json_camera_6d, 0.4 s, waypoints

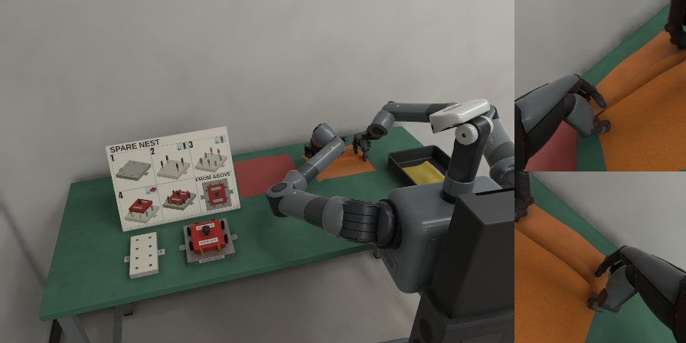R 437 -76 1703, 6 81 58, -24 -56 79, 29, tips 17 11 124, 26 69 124, 6 44 73, -13 40 65. L 243 -38 1669, 5 81 58, 25 55 -80, 15, tips 16 -22 123, 25 -63 123, 6 -44 71, -13 -41 62. Base. Camera 1778, -6 -82 -58
{"right": {"position": [0.437, -0.076, 1.703], "rotation": [-0.968, 0.187, -0.166, -0.244, -0.557, 0.794], "gripper": 0.029, "thumb": [0.017, 0.011, 0.124], "index": [0.026, 0.069, 0.124], "middle": [0.006, 0.044, 0.073], "ring": [-0.013, 0.040, 0.065]}, "left": {"position": [0.243, -0.038, 1.669], "rotation": [0.966, -0.187, 0.177, 0.252, 0.549, -0.797], "gripper": 0.015, "thumb": [0.016, -0.022, 0.123], "index": [0.025, -0.063, 0.123], "middle": [0.006, -0.044, 0.071], "ring": [-0.013, -0.041, 0.062]}, "base": [0.000, 0.000, 0.000]}

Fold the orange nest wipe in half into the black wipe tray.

{"right": {"position": [0.436, -0.076, 1.707], "rotation": [-0.969, 0.186, -0.165, -0.242, -0.564, 0.789], "gripper": 0.020, "thumb": [0.017, 0.021, 0.124], "index": [0.025, 0.068, 0.125], "middle": [0.006, 0.044, 0.075], "ring": [-0.013, 0.040, 0.067]}, "left": {"position": [0.243, -0.037, 1.673], "rotation": [0.966, -0.187, 0.177, 0.252, 0.554, -0.794], "gripper": 0.000, "thumb": [0.017, -0.029, 0.122], "index": [0.025, -0.060, 0.123], "middle": [0.006, -0.044, 0.067], "ring": [-0.013, -0.042, 0.058]}, "base": [0.000, 0.000, 0.000]}
